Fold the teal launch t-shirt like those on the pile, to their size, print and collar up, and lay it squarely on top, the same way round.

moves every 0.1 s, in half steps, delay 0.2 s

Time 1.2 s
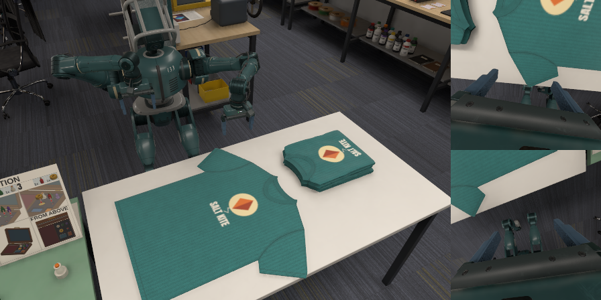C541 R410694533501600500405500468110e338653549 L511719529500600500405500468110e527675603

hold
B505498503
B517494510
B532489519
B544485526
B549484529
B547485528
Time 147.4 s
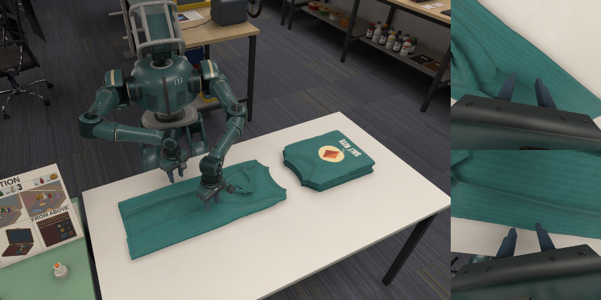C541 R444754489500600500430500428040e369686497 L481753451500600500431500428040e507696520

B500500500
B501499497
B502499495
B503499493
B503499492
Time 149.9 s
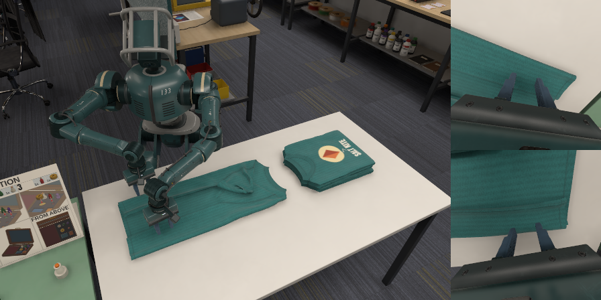C541 R414753473500600500415500447040e344686498 L441753427500600500415500447040e484696488

B506499487
B505499488
B505499489
B504499490
B504499492
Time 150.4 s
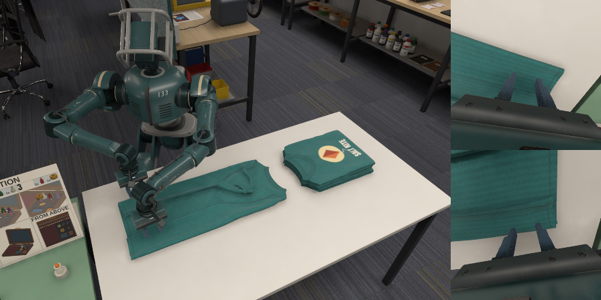C541 R408753470500600500413500452040e339686498 L432753423500600500413500451040e478696482

B503499493
B502499495
B501499496
hold
hold
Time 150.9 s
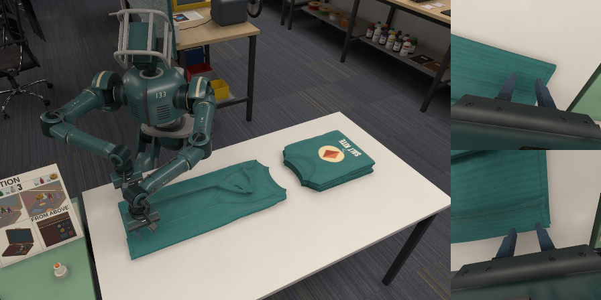C541 R404753469500600500411500454040e336686499 L427753421500600500411500454040e475696479

hold
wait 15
R493510496 L492510498498500499500
R486518492500502500500 L482520495495502497500
R481526490 L476528494493502496500
R478528490500502500500 L474528493493502496500
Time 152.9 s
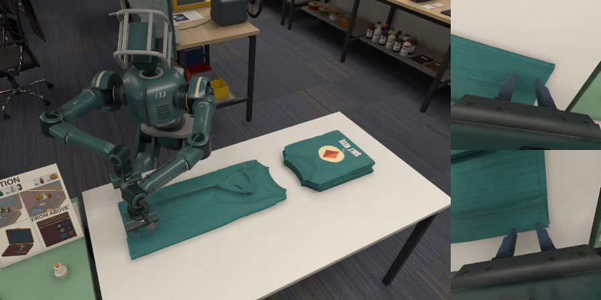C541 R403755468500600500411500454040e335687499 L426754421501600499411500454040e473697479

R478530490500502500500 L474530493493504496500
R479528489500502500500 L474530493493504496500
R481526490500502500500 L476528494494502499500
R484522491500502500500 L480522494494502499500
R491520495 L488520496
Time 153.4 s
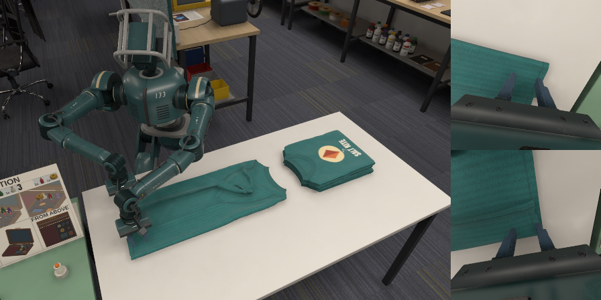C541 R397762465500600500410500456040e332691500 L419762419504600493410500456040e465701480

R496518498 L496518498
R500516500 L500516500
R502516501 L500516500
R500516500 L500518500
R500516500 L500516500
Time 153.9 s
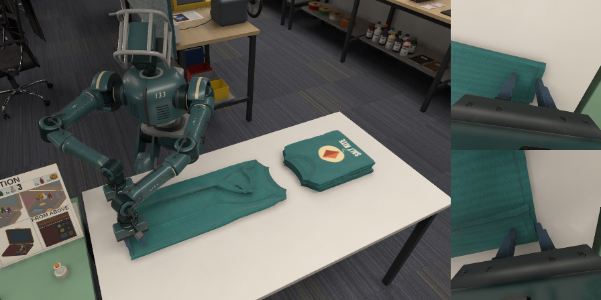C541 R395767465500600500410500457040e332694500 L417767418504599491410500457040e463703481

R500510500500500500497 L500510500500500500497
hold
hold
hold
hold
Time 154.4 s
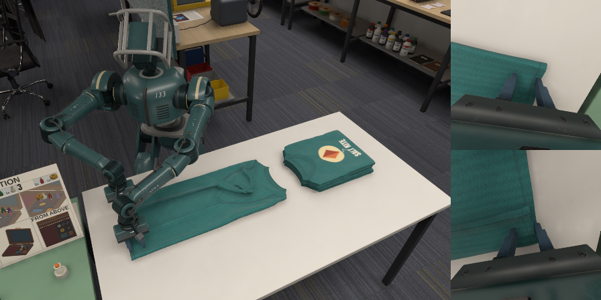C541 R396769465500600500410500457037e332694500 L417769418504599490410499457037e462704481

hold
R502508501500500500495 L504508502501500498495
R504508502500500500490 L505508503501500498490
R504506502 L505508503
R504506502502500501494 L507508504500500500494
R505508503 L508508502
R505508503500500500496 L508508502501500498496
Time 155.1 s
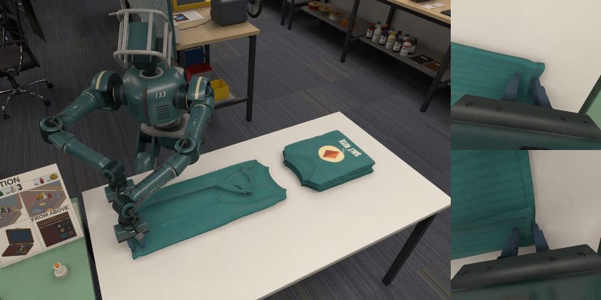C541 R396769465501600500410500457023e333695500 L417769419504599490410500457023e464704480

R505506503500500500500 L508508502
R505506503502500501491 L508508502502500501491
R507508504502500501491 L510508503502500501491
R505508503500500500495 L509508505501500498495
R505506503500500500495 L509508505501500498495
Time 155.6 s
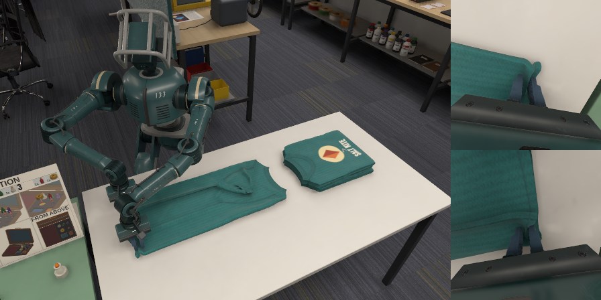C541 R398769466500600500410500457009e334695500 L419769419504599490410499457010e467704480

R504506502 L508510502
hold
hold
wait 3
R504494502 L508496502
R505480503 L510482503
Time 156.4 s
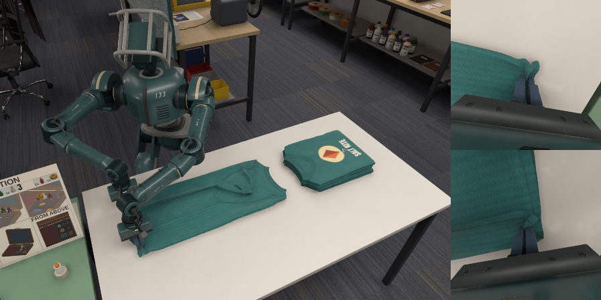C541 R399769466500600500410500457003e334695499 L420769420504599490410499457006e468704480

R507470504 L508472502
R507466504 L505466503e514476499
R511462506 L513460505e522470496
R517458507 L520456506
R520454509 L522454510
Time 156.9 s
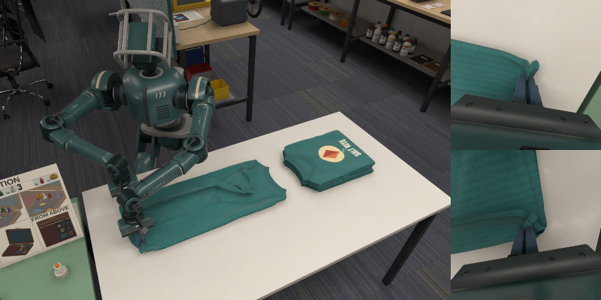C541 R401761467500600500410500457003e334691499 L422761421504599490410500457006e473699479

R522454510 L520454509
R522454510 L521454507
R519460510 L520458509
R511474506 L513474505
hold
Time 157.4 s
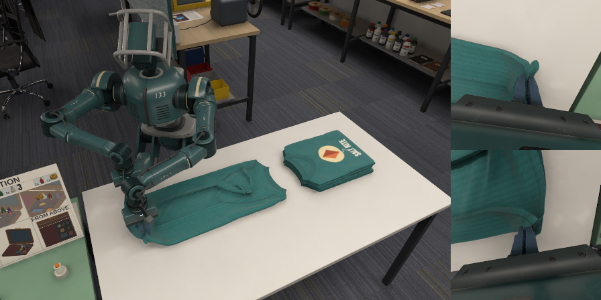C541 R406749470500600500410500457003e337685499 L428749423504599490410500457006e481693479

L498500499
hold
hold
hold
hold
hold
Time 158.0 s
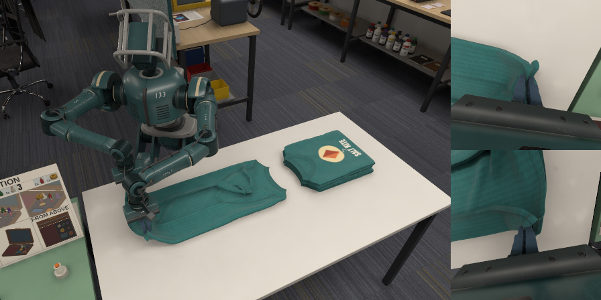C541 R407748470500600500410500457003e338684499 L428748423504599491410500457006e482693479

hold
R493520496 L492520498
R484538491 L483540493
R478546490 L478548490
R478546490499500502500e493516501 L478546490
R480546491 L480546491498498499500
R481544490 L481544492
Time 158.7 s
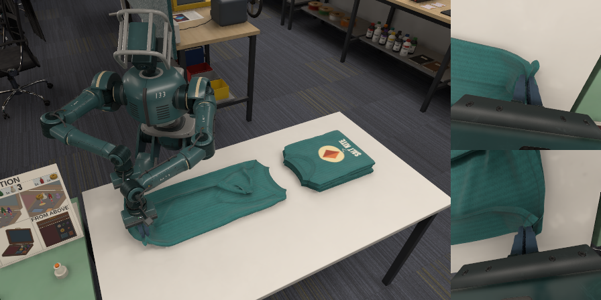C541 R403756468500600500410500457003e336688499 L425756422504599491410500457006e476698479

R484540491 L485538494
R491532495 L488528496
R495528497 L492524498
R494526499500500500513 L493522496
R492516498 L495514497
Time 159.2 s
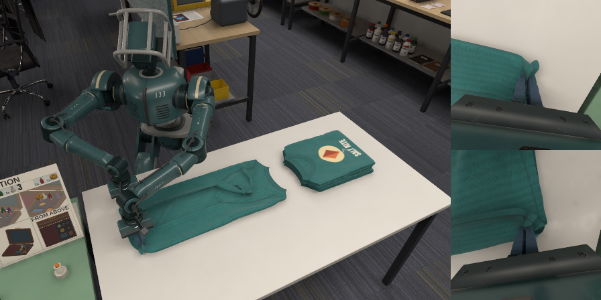C541 R399766466499600500410499457003e335693499 L421766420505599490410500457006e469703480

R491506495500500500516
R491502495
R491502495500500500508
R491504495
R490504497500500500508
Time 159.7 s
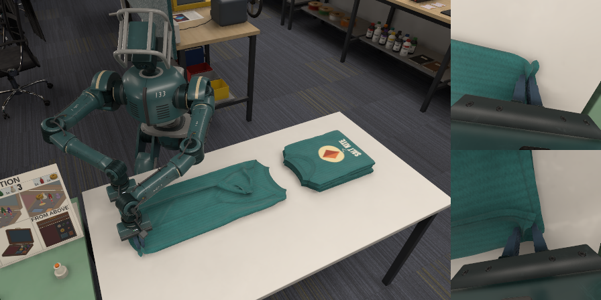C541 R397769465499600500410499457028e333694500 L420768420505599490410500457006e468704480

R490502497
R492502498
R495496497
R496490498
R498486499
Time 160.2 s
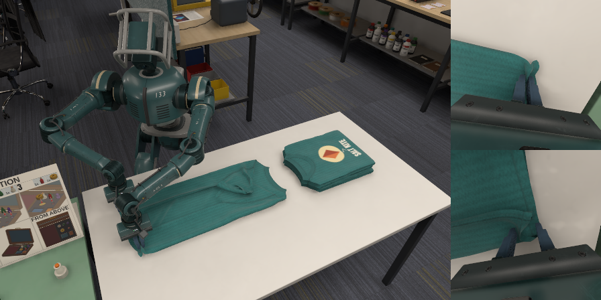C541 R395769464500600500410500457040e332694500 L420768420505599490410500457006e468704480

R502486501
R505488503
R510492507500500500503
R511496508
R511496508
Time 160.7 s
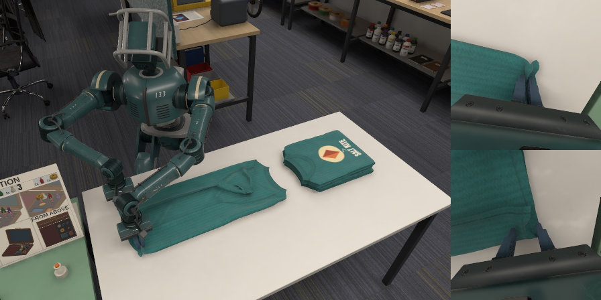C541 R395766465499600500410499457040e332692500 L420768420505599490410500457006e468703480

R506498506
hold
hold
R500508500501500498500
R500514500502500496500
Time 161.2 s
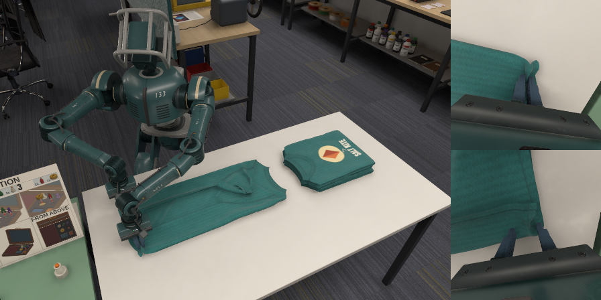C541 R397765466499600500410499457043e333692500 L420768420505599490410500457006e468703480

R500516500502500496500
R498516499502500496500
R498518499502500496500
R500516500502500496492
R502510501
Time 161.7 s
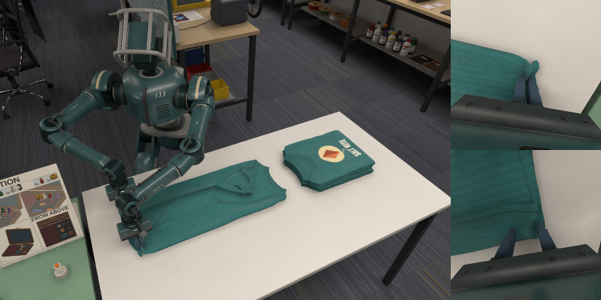C541 R397769466502600501410503457043e332695500 L420768420505599490410500457006e468703480

R504510502501500498490
R507510504501500498495
R507510504501500498490 L500502500
R507510504
R506510506503500499495
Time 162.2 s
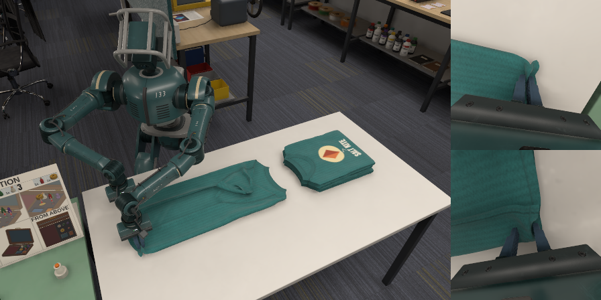C541 R398769466503600501410504457026e332695500 L420768420505599490410500457006e468704480

R508510506
R506510506501500498490
R508510506501500498490
R508510506502500501495
R508510506502500501495
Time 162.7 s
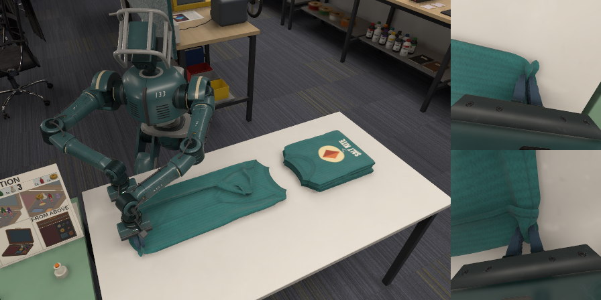C541 R399769467504600501410504457010e333696500 L420768420505599490410500457006e468704480

R504510505
R503510504
hold
R503510504
hold
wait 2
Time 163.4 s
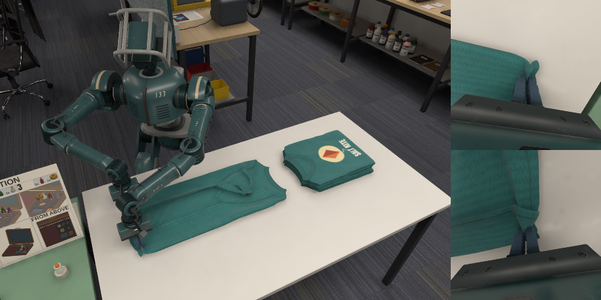C541 R401769467504600501410504457005e334696500 L420768420505599490410500457006e468704480

R501500503 L503490499
R503490504500500500500 L504480500
R504480502498500499500 L505472503502500501500
R504472500 L505470503
R504470500497500501500 L507470504500502500500
R506470501497500501500 L511470506499502502500e527476496
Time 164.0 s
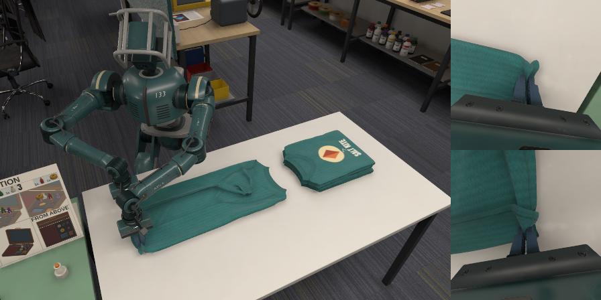C541 R401765468504600501410504457005e333694500 L421763420504599491410500457006e471701479

R509470505496500500500e505476498 L515470506496500503500
R511470506 L517468507
R515470506497500501500 L518468509499500502500
R516472509497500501500 L520470509499500502500
R520470509496500500500 L524470511496498503500
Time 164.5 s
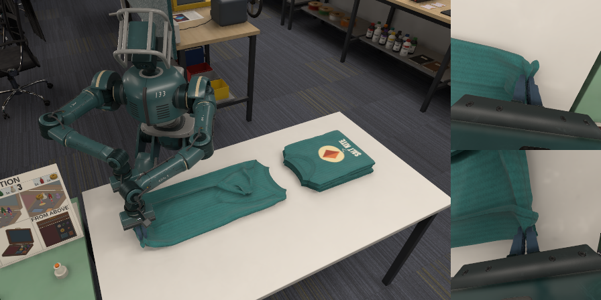C541 R404757469504600498410503457005e334688500 L425754422503599489409498458006e479695479

R522472510496500500500 L526470511
R523474512 L526474511499500502500
R524476511497500501500 L526476511499500502500
R526478511 L526478511499500502500
R526480511497500501500 L527480512499500502500
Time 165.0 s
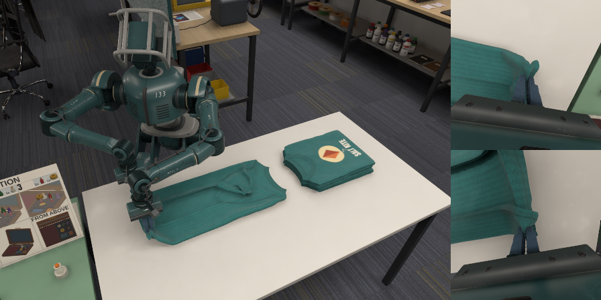C541 R410750472504600494410501457005e337684499 L431747425501599486410495457006e490692480

R522484510496500500500 L525484513499500502500
R520488509 L521486511497500501500
R512494507 L512492507
hold
hold
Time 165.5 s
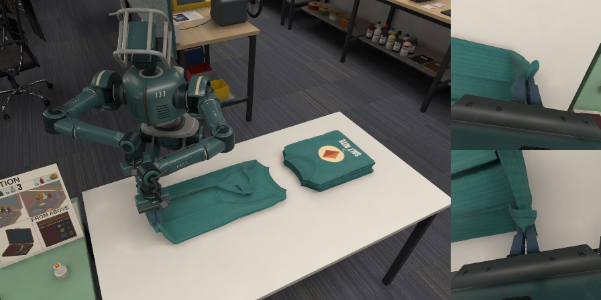C541 R415746474504600492410500457005e341681498 L437743428500599484410493457006e498690482

hold
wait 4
R507486504 L508488502
R515474506498500499500 L517474507499500502500
R522466510 L522466510
R524466511498500499500 L523466512499500502500
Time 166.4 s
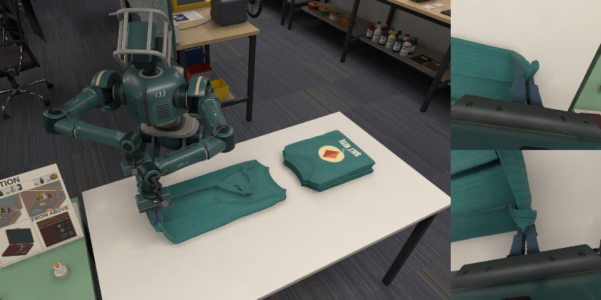C541 R416744475504600492410500457005e342680498 L438741428500599484410493457006e500689483

R526464511496502498500 L526464511497498501500
R527462512 L527462512
R531460514498500499500 L530460516499500502500
R533460515496500498500 L533460515498500504500
R534460516496500500500 L535460514496500503500
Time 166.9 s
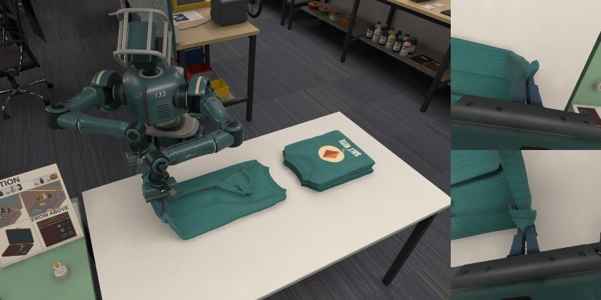C541 R423734478505599490410500457005e347675498 L445731432498598482410491457006e507685486

R536460517496500500500 L536460517497500501500
R537460515496500498500 L538462518497500501500
R539462516e532472508 L540460519
R540462519496500498500 L540462519498500504500e534486525
R540464519 L540464519e535484528
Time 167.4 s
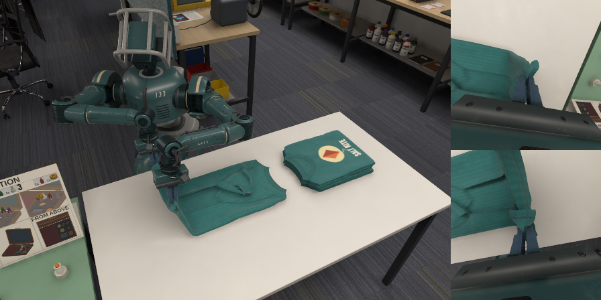C541 R433723483506599486410500457005e356668499 L455720436496598479410488458006e517683492

R540464519496500498500 L540466519497498501500
R541468517496500498500 L540468519497498501500
R541470517496500498500 L540468519496500503500
R540472519496500498500 L540472519
R538474518 L538474518499500502500
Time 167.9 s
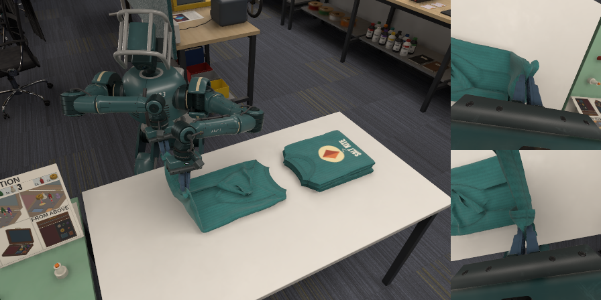C541 R444714488508598484410500457005e365662501 L466711442495597477411485457006e526680500

R537476515498500499500 L538476518499498502500
R537478515 L539478516497498501500
R534480516498500499500 L534482516
R533484515 L531484514
R527488512498500499500 L527486512498500499500
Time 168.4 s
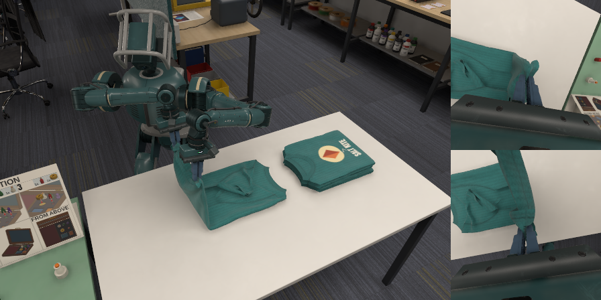C541 R454707493509598482410500457005e375659504 L476704447493597475411483457006e533680507

R517492507 L517492507
hold
hold
hold
hold
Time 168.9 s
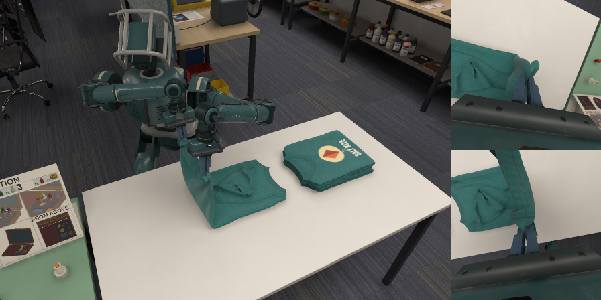C541 R459705495509598481410500457005e379658505 L481702449494596474411483458006e535680509

hold
hold
hold
hold
hold
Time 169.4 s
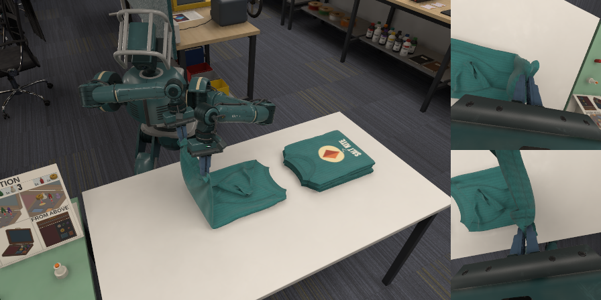C541 R459705495509598481410500457005e379658505 L481702449494596474411483457006e535680509

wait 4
R498500499 L498500499 B499501500
R496500498 L495500497 B499502500
R495500497 L495500497 B498503500
R491500495 L493500496 B498503500
R488500496 L490498497 B497504500
R488500496 L488498496 B497505500
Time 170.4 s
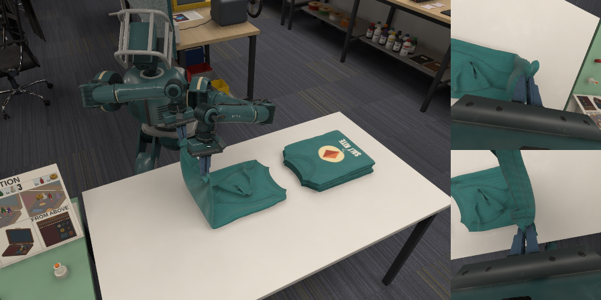C541 R459705495509598481410500457005e379658506 L481702449494596474411483457006e536680509

R489500494 L488500493 B496505500
R488500493 L487500491 B496506500
R483498493 L484500491 B495507500
R482498491 L484500491 B495507500
R482500491 L481500492 B494508500
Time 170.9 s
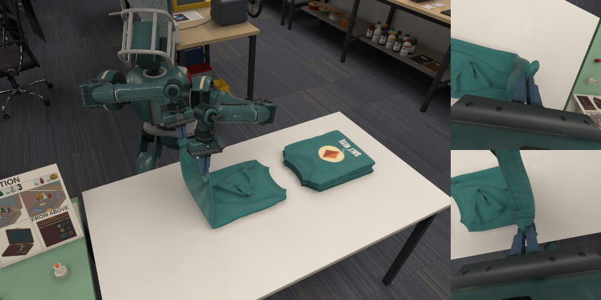C541 R458705495509598481410500457005e378658506 L480702449494596474411483457006e536679508

R480500491 L480500491e489488492 B494509501
R480500491 L479500489e489488492 B493510501
R479500489 L479498489e486494488 B493510500
R475500487 L477500488 B492510500
R474500489 L475500487 B492511500
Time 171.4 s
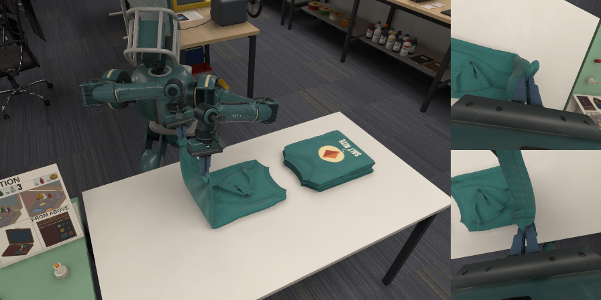C541 R458705495509598481410500457005e379659508 L481702449494596474411483457006e538677508

R474500489 L474500489 B492511500
R474500486 L473500488 B492512500
R472500485 L472500485 B491512500
R471500487 L471500487 B491513500
R471500487 L471500487 B491513500
